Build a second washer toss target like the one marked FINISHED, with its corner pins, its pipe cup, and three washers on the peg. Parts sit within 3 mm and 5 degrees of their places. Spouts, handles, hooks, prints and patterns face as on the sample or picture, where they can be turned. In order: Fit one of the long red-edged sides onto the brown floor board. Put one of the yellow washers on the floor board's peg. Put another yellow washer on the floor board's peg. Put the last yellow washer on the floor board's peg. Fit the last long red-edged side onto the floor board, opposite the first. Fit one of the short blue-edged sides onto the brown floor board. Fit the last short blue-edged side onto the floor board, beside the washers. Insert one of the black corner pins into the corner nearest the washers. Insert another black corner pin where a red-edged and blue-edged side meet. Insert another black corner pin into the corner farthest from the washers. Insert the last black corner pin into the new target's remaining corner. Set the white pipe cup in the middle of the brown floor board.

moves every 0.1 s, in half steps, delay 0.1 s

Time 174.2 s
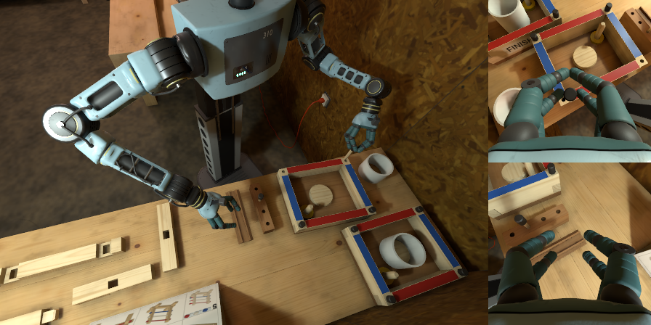C560 R495691308569571484477501403041t518471631i519528631m481529631r481471632e397612342 L616677373484575436403500524000t519506631i519493630m481484631r481518631e581647470

L506522507
hold
hold
hold
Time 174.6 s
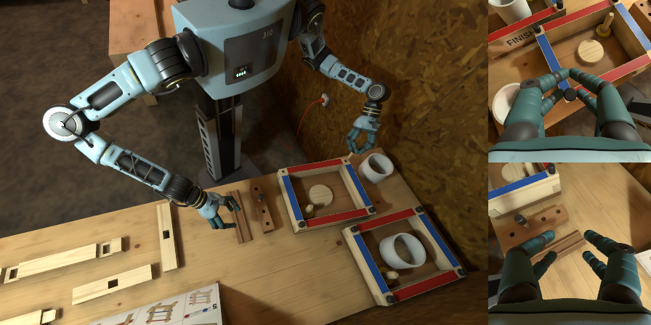C560 R495691308569571484477501403041t518471631i519528631m481529631r481471632e397612342 L618681374485575436403500524000t519506630i519493630m481484631r481518631e581647470

hold
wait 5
L498500499i500504499
hold
hold
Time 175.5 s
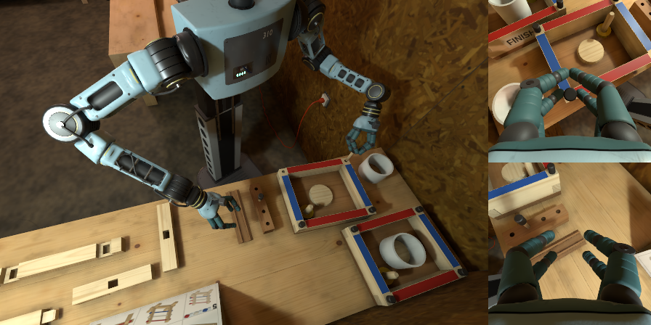C560 R495691308569571484477501403041t518471631i519528631m481529631r481471632e397612342 L618682374485575436403500524000t519506630i519493630m481484631r481518631e581647470

hold
L500500504501500503500
L504504506502500505500
L504506506
L502510505
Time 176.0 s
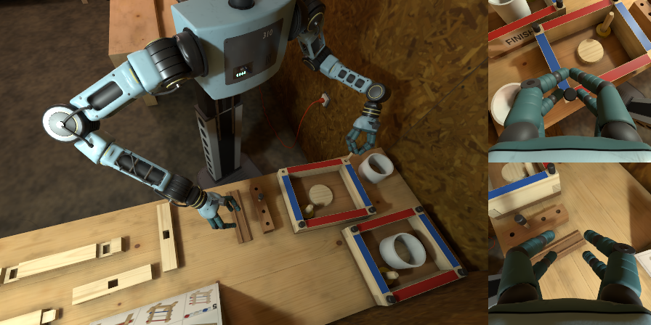C560 R495691308569571484477501403041t518471631i519528631m481529631r481471632e397612342 L618682374483575436403498524000t519506631i519493631m481484631r481518631e581647470

L501510503
L499510502t500499499
L499510502
L499510502
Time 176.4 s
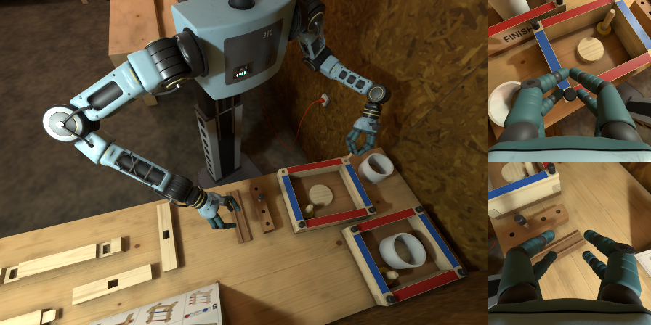C560 R495691308569571484477501403041t518471631i519528631m481529631r481471632e397612342 L618684374483575437403498524000t519506630i519493630m481484631r481518631e581648469

hold
hold
hold
hold
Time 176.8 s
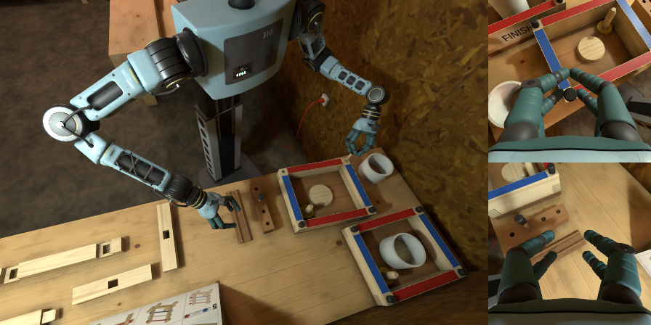C560 R495691308569571484477501403041t518471631i519528631m481529631r481471632e397612342 L618685374483576437403498524000t519506630i519493630m481484631r481518631e581648469

hold
Lt500498499
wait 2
Lt500501500i500501499m500504499r500496499
Lt500507501i500494500m500500499r500499499
Lt500513501i500488501m500497500r500501500
Lt500512501i500487501m500496501r500502500
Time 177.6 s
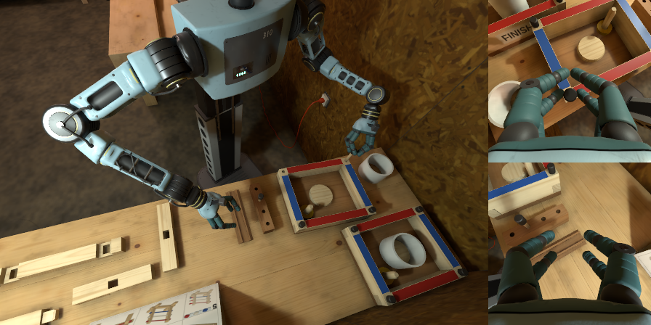C560 R495691308569571484477501403041t518471631i519528631m481529631r481471632e397612342 L618685374483576437403498524008t519513631i519488631m481483631r481519631e581648469

L499500502
Li500496500m500498500
hold
hold
L499486504
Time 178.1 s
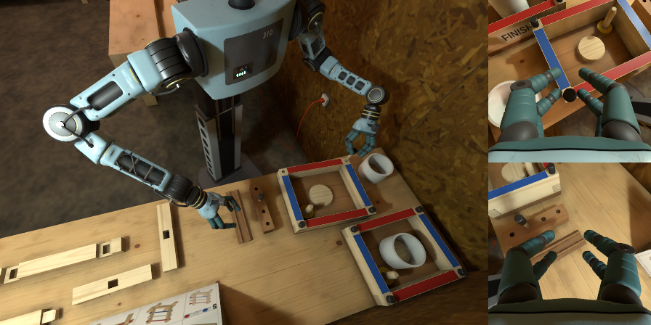C560 R495691308569571484477501403041t518471631i519528631m481529631r481471632e397612342 L618685374483575437403498524024t519520632i519480631m481480631r481520631e581648469

L498470506
L498462506
L498466506t500497500i500503500m500502500r500497500
Lt500494500i500505500m500505500r500495500
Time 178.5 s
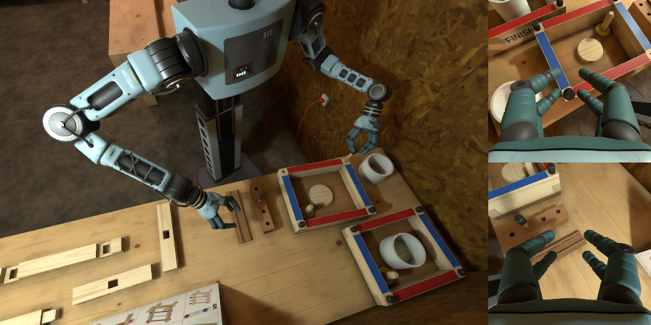C560 R495691308569571484477501403041t518471631i519528631m481529631r481471632e397612342 L618680375483576437403498523023t519520631i519481631m481480631r481520631e582647470

Lt500494500i500505500r500495500
Lt500494500i500505500m500505500r500495500
Lt500494500i500505500m500505500r500495500
Lt500494499i500505500m500505500r500495500
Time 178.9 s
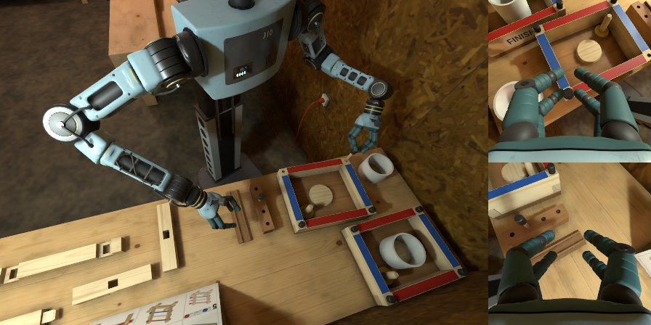C560 R495691308569571484477501403041t518471631i519528631m481529631r481471632e397612342 L618679375483576437403498524009t519512632i519487631m481486631r481514631e582647470

Lt500494499i500505500m500505500r500495500
Lt500494500i500505500m500505500r500495500
Li500505500m500505500r500495500
Li500505500m500505500r500495500
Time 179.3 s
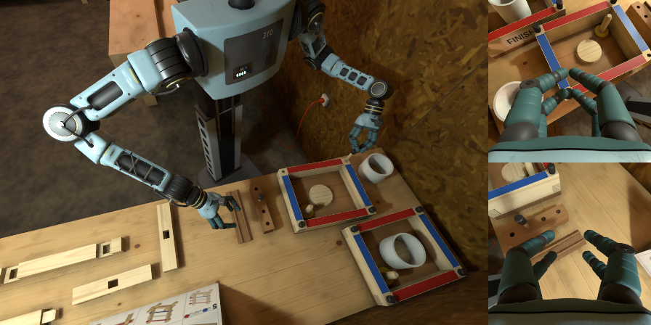C560 R495691308569571484477501403041t518471631i519528631m481529631r481471632e397612342 L618679375483576437403498524000t519506631i519491631m481492631r481508631e582647470

L499502502t500498499i500502499m500501499r500498499
L501506503t500495498i500507497m500505498r500494498
L500512504
L499516502r500495498
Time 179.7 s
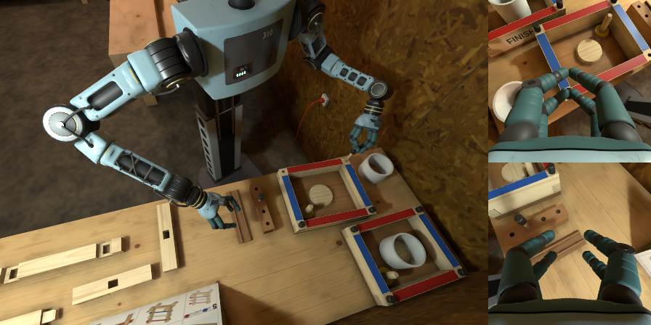C560 R495691308569571484477501403041t518471631i519528631m481529631r481471632e397612342 L619680375483575437403498524000t519505631i519492632m481493631r481506631e582647470

L497520501
L497526501
L499530502
L499532502t500497498
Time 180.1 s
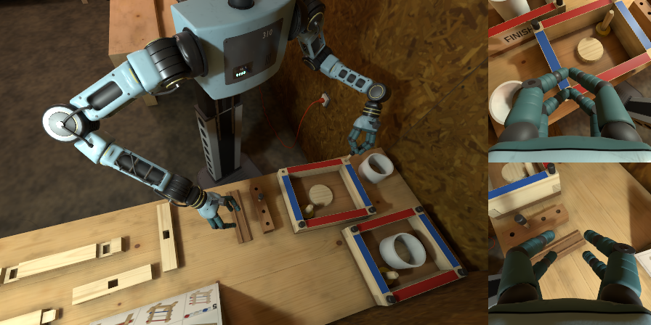C560 R495691308569571484477501403041t518471631i519528631m481529631r481471632e397612342 L618684375483575437403498524000t519504631i519492632m481493631r481506631e581647470

L500530500i500506497
L499530502
L499530502
L499532502i500505498r500496498
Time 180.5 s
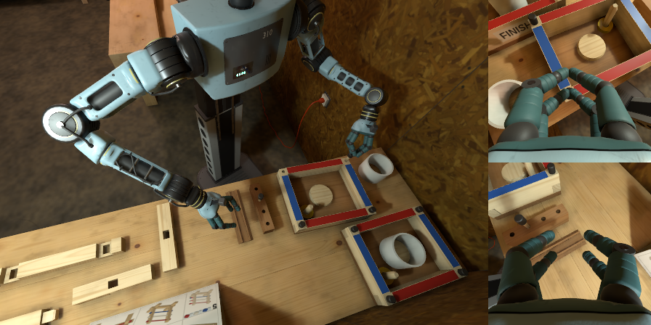C560 R495691308569571484477501403041t518471631i519528631m481529631r481471632e397612342 L618688375483575437403498524000t519505631i519493631m481493631r481506631e580648470

L499532502t500497499
L499532502m500504498
L499532502
L499532502
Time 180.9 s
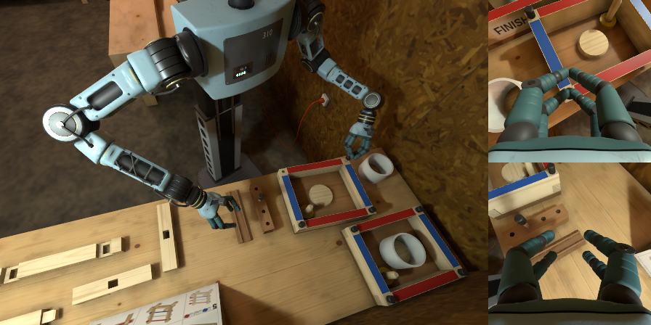C560 R495691308569571484477501403041t518471631i519528631m481529631r481471632e397612342 L618693375483575437403498524000t519505631i519492631m481493630r481506631e579649469

L499528502
L499526504t500498499
L499522502i500504498m500503499
L499520502r500496498
